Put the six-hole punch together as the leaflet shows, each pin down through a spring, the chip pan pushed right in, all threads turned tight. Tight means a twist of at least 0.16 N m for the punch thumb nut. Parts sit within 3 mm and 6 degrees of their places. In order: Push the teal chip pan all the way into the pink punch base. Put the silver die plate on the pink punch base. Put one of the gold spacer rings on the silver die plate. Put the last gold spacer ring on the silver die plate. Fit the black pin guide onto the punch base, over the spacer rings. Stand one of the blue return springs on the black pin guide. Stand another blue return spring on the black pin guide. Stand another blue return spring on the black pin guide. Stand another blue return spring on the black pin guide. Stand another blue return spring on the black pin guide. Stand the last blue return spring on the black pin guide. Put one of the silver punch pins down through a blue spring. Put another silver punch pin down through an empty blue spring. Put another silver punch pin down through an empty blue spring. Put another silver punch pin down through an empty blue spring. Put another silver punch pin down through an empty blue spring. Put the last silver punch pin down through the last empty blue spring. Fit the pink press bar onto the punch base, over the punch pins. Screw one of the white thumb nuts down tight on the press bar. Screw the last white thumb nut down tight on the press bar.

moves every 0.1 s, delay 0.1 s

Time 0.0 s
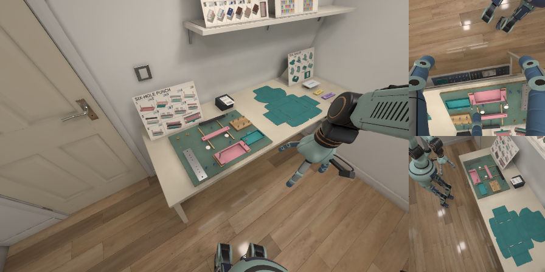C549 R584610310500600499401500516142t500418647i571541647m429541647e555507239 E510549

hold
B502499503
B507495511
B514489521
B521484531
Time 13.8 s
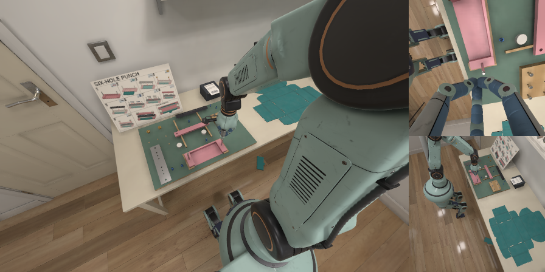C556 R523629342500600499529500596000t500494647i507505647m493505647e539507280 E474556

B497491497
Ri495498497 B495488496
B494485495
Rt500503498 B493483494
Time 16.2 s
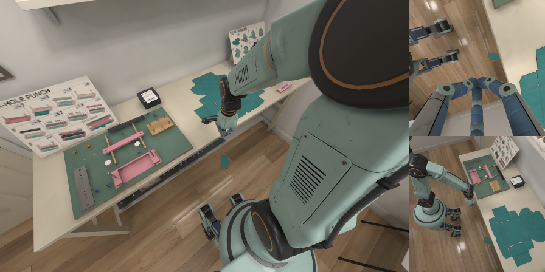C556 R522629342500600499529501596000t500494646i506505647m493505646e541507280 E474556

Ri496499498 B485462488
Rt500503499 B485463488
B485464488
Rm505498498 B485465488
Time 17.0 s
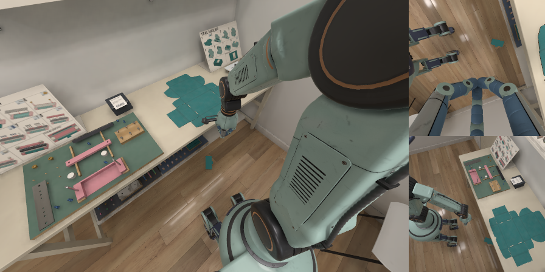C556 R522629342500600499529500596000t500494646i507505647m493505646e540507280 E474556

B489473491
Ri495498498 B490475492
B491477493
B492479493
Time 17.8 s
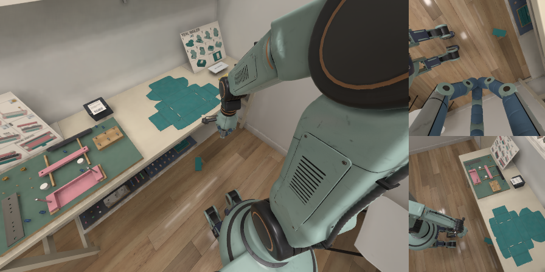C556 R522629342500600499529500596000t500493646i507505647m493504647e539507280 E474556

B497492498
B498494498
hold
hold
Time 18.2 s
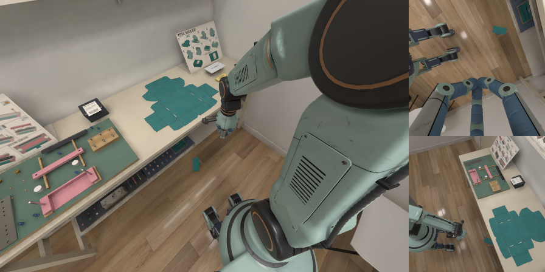C556 R522629342500600499529500596000t500493646i507505647m493504647e538507280 E474556

hold
hold
hold
hold
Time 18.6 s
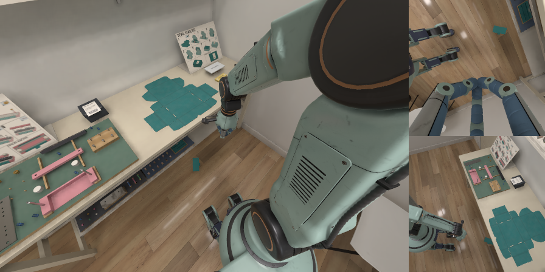C556 R522629342500600499529500596000t500493646i507505647m493504647e538507280 E474556

R500503500
R500507500i495498497e500507500
R500512499e500513499
R500516499e500518499
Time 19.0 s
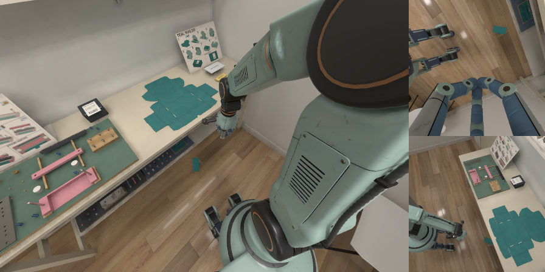C556 R523630341500600499529501596000t500493646i507505647m493504647e538508280 E474556

R500520500e500520501
R500525500e499522504
R500524501e499521503
R500522501e499520502
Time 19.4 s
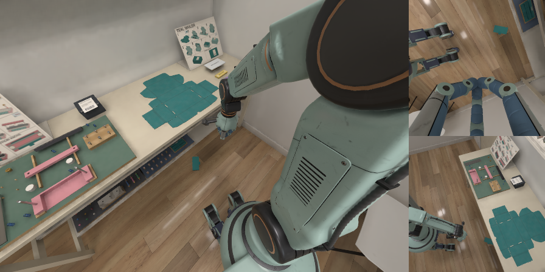C556 R523631341500600499529501596000t500493646i507505647m493504647e538509281 E474556

R500522500e499520502
R500519500e499519500
R500519500e499520500
R500520500e499520500
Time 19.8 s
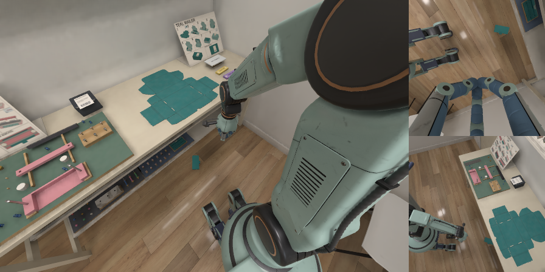C556 R523632340500600499529500596000t500493646i507505647m493504647e538509280 E474556

R500521500e499520501
R500520501e499520501
R499520501e499521501
R499519500e499521500
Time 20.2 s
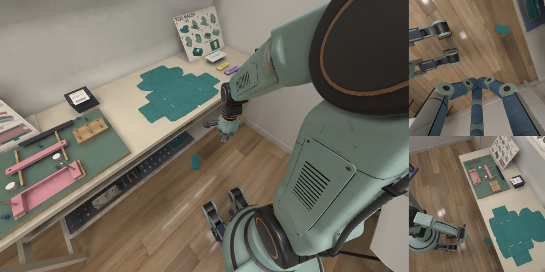C556 R524632339500600499529500596000t500493646i507505647m493504647e539509279 E474556

R500520500e499521500
R500519500e499521499
R500520500e499521500
R500519500e499520499
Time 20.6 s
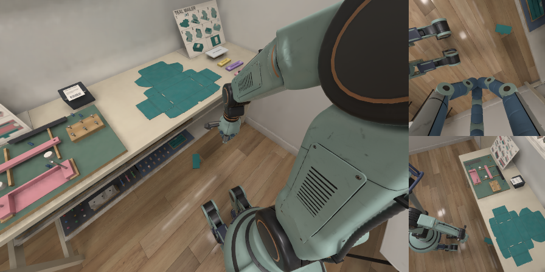C556 R525631336500600499529500596000t500493646i507505647m493504647e539508276 E474556

R500519500e499520499
R500518500e499520499
R500519500e499520499
R500519500e499519499
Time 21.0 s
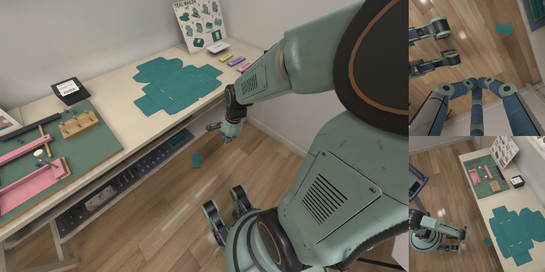C556 R527630333500600499529500596000t500493646i507505647m493504647e540508272 E474556

R500517500i495497497e499518498
R500514499e500516497
R500508499e500510498
R501504500
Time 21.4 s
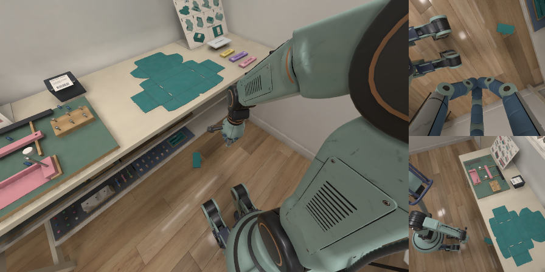C556 R528628331500600499529500596000t500493646i507504647m493504647e541506269 E474556

Ri495498498
R500501500
hold
hold
R492512506500503500500m504498498
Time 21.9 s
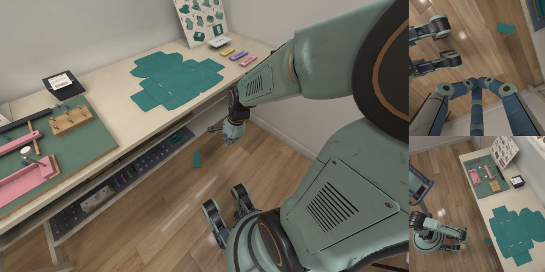C556 R528629331500600499529500596000t500493646i507504647m493504647e541506269 E474556

R483523512500507500500t500489502i506504501m493505501
R476532516500510500500t500461505i531518504m469518504
R472537518501511500500t500445501i546527501m454527501
R472540519501512500500t500459499i543525498m458524498
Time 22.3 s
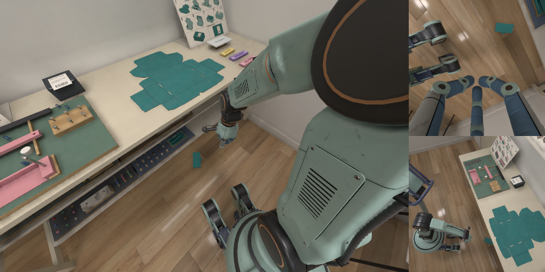C556 R520640336501600499540500592043t500468651i523514650m476514650e535512285 E474556

R474541518500512501500t500475496i526515496m475514496
R477543517501512501500t500490497
R479545516501513501500i504502498
R481547515501513501500t500499499i501500499
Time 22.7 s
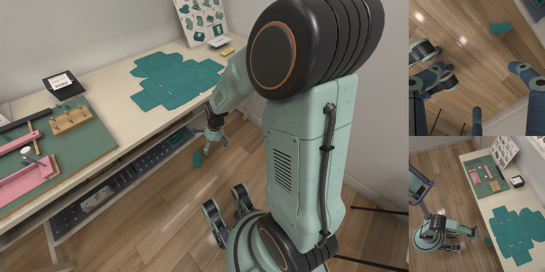C556 R509658344501600499556500583117t500433647i557534647m443533647e526524302 E474556

R483548514501513501500
R487549513501513500500
R490549512501513500500t500501500
R492550511501512501500
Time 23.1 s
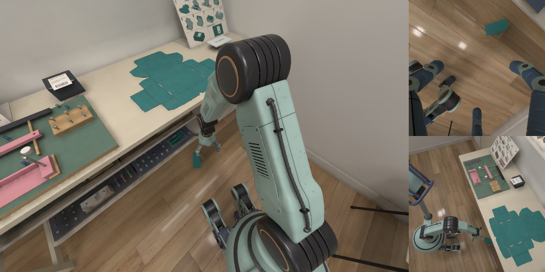C556 R502679350501600499571500570117t500433646i557533647m443533647e518541316 E474556

R494551510501512501500
R496551509501513501500
R496551508501513501500
R497550507501512500500
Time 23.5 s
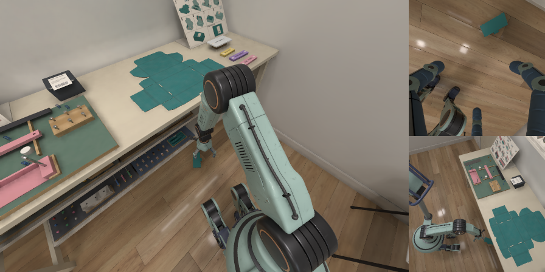C556 R499702354500600500583500555117t500434646i557533647m443533647e513560326 E474556

R498551505500512500500
R498550504501513501500
R499548502501513501500
R500547500501512500500
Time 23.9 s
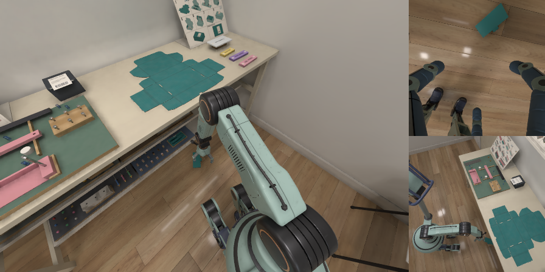C556 R498724356500600499592500538117t500434646i557533647m443533647e511581332 E474556

R502546498501511500500
R502545496501511500500
R503544495501512500500
R503544494500512501500
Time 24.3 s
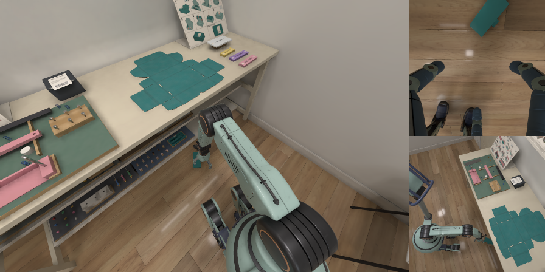C556 R499744355501600500598499521117t500434646i557533647m443533647e510600333 E474556

R504543493500511501500
R504543492501511500500
R504542491501511500500
R504541491501510500500
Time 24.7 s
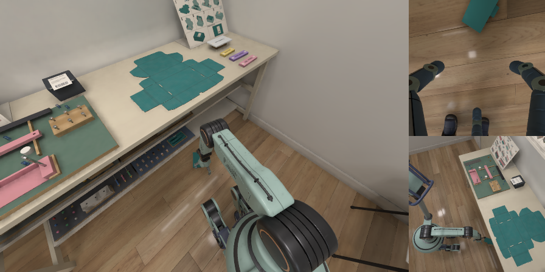C556 R501764351501600499600499504117t500434646i557533647m443533647e511619330 E474556

R504541491501510500500
R504537490501508501500
R506535489500507501500
R506531489500505500500
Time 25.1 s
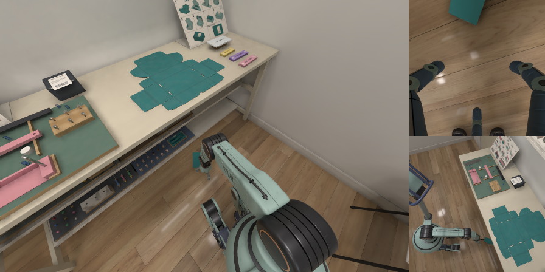C556 R503781347500600500599500490117t500434646i557533647m443533647e514636325 E474556

R506529488501503500500
R506526487
R506524487
R505521488500501500500
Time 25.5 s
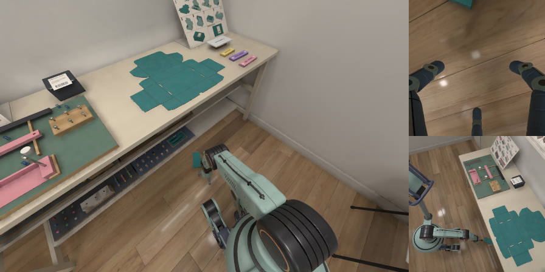C556 R505793342500600500599500486117t500434646i557533647m443533647e517648319 E474556

R505518490
R503511494
hold
hold
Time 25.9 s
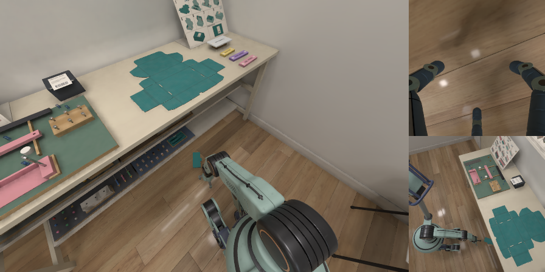C556 R507800338500600500599499485117t500434646i557533647m443533647e518654315 E474556

hold
B503499501
B511495505
B522490511
B533484517
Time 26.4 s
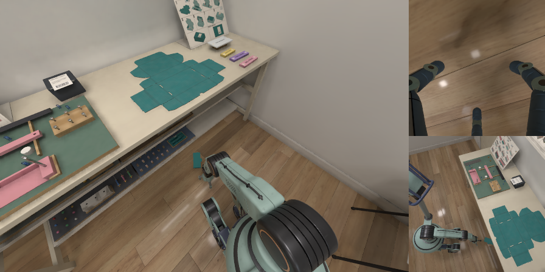C555 R507799338500600500599500485117t500434646i557533647m443533647e518654318 E474556

B542480521
B549477524
B555475527
B558474529
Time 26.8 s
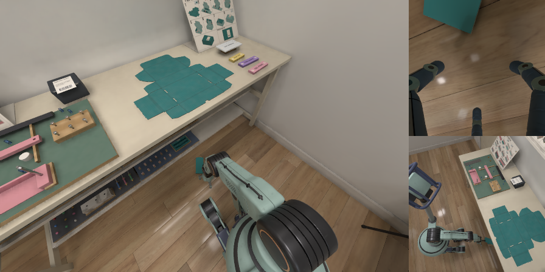C556 R507799338500600500599500485117t500434646i557533647m443533647e518654319 E474556

B557474529
B554475527
B549477524
B541481521
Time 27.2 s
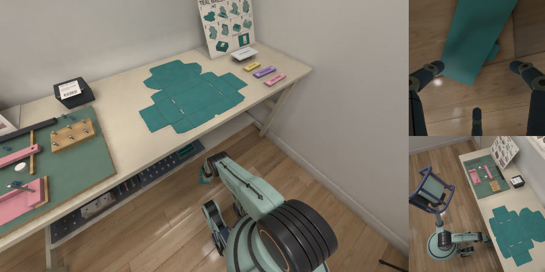C556 R507800338500600500599500485117t500434646i557533647m443533647e518654318 E474556

B532485517
B521490511
B510495505
hold
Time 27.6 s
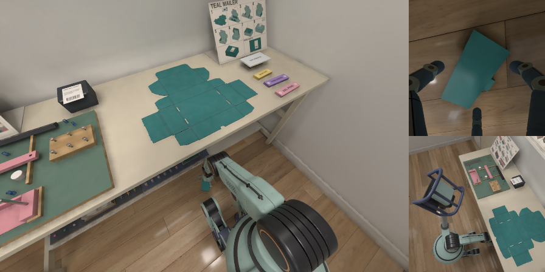C556 R507800338500600499599499485117t500434646i557533647m443533647e518654315 E474556

hold
hold
hold
R502505499500499500500
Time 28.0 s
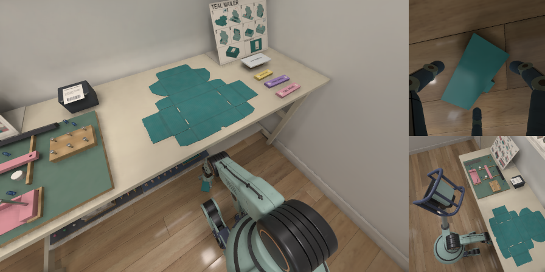C556 R507800338500600500599500485117t500434646i557533647m443533647e518654316 E474556

R504511497
R503513498
R502512499
R501511500
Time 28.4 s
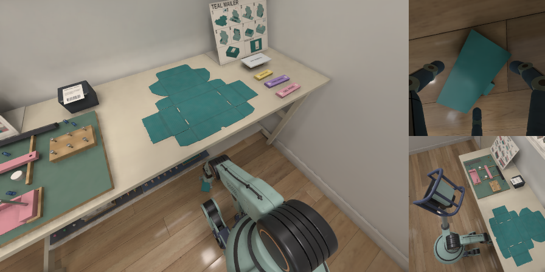C556 R508804337501600499599499486117t500434646i557533647m443533647e521660311 E474556

R500510499
hold
hold
hold
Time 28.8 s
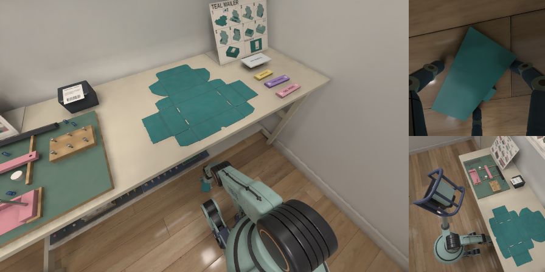C556 R508807337501600500599499486117t500434646i557533647m443533647e523664307 E474556

hold
Rt500511501
Rt500518502
R500501500t500516501
Rt500512499
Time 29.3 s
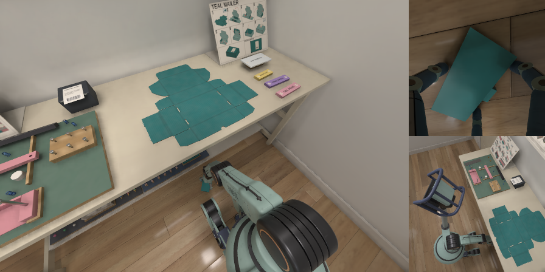C556 R508807337500600500599500486108t500447648i557534647m443533647e523664307 E474556

Rt500509499i500499500
Rt500511498
Rt500513498
R500500500500499501500t500514498
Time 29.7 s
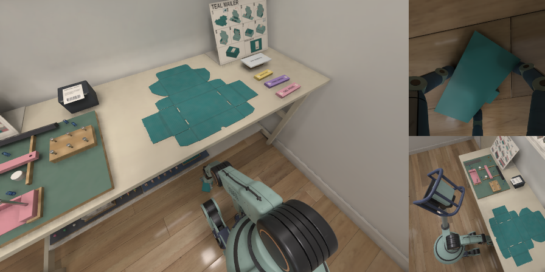C556 R508807337500600500599499486107t500452647i558536646m443536647e523664307 E474556

Rt500516497
R500500500500500500500t500516497m501496500
hold
hold
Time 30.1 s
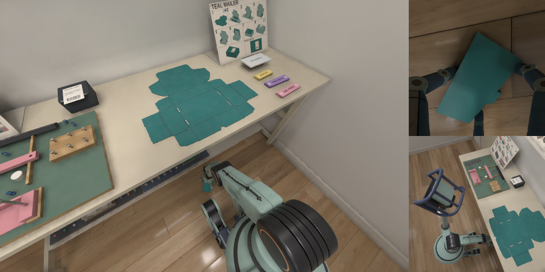C556 R508807337500600500599500486107t500456647i558539646m443539646e523664307 E474556

R500494501
R500488501
R500485500
R500485499
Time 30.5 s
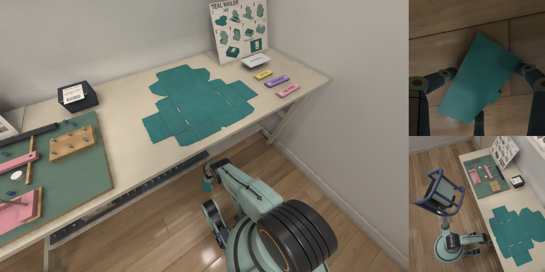C556 R508804337500600500599500486107t500456647i558539646m443539646e520658313 E474556

R500491500
R500497500
hold
hold
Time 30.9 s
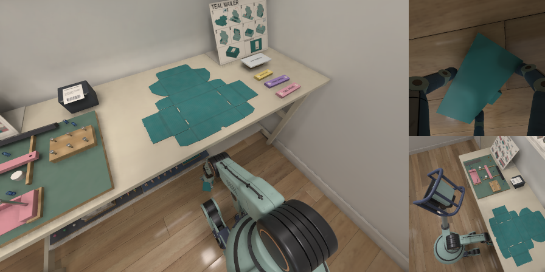C556 R508801337500600500599500486107t500456647i558539646m443539646e519654315 E474556

B499500500
B492500500
B481500500
B467500500
B455500500
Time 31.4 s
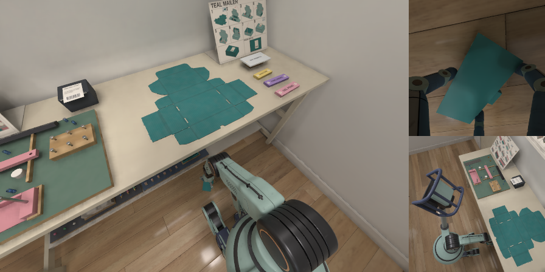C556 R509801337500600499599500486107t500456647i558539646m443539646e520654313 E474556

B447500500
B442500500
B440500500
B441500500
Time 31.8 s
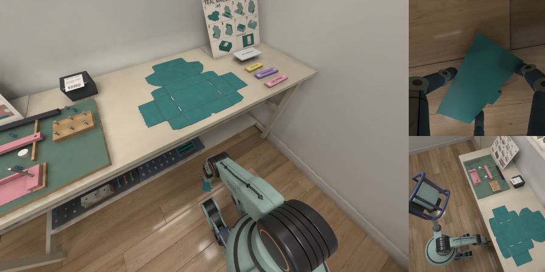C556 R508801337500600500599500486107t500456647i558539646m443539646e521655312 E474556

B444500500
B451500500
B461500500
B474500500
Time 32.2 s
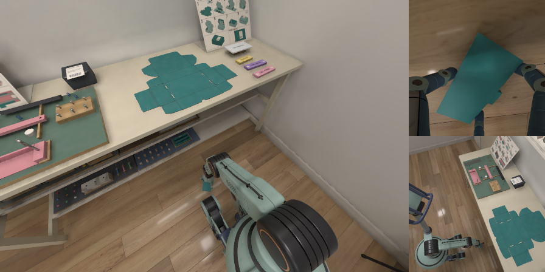C555 R508801338500600500599500486107t500456647i558539646m443539646e520655314 E474556

B487500499
hold
hold
hold
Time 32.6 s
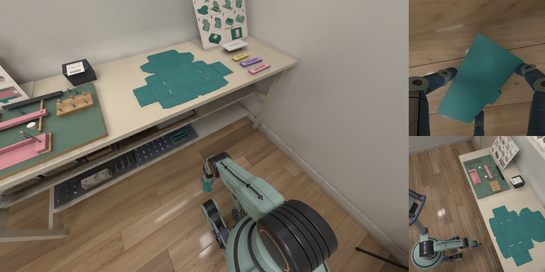C556 R508801337500600500599500486107t500456647i558539646m443539646e519654315 E474556

hold
R499498501
R497489506500497500500
R494478512500493500500
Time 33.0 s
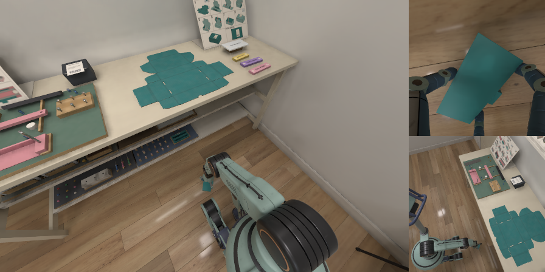C556 R508800337500600500599500487107t500456647i558539646m443539646e518652317 E474556

R492469517500490500500
R490463519500488500500
R490457519500486500500
R492455516500484499500
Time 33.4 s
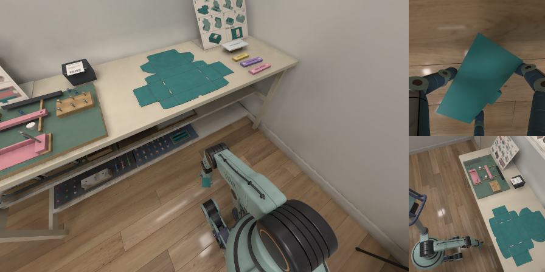C556 R504785345499600500600501503107t500456647i558539646m443539646e514636325 E474556

R494455513499483499500
R494454512499482500500
R495455510499481500500
R496454510500481499500
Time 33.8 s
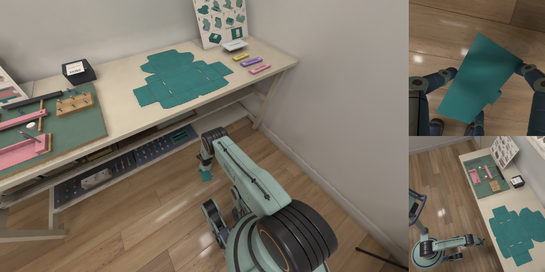C556 R501765351499600500595500530107t500456647i558539646m443539646e511616331 E474556

R496454509500481499500
R496456507499482500500
R497455506499482500500
R498456505499482499500
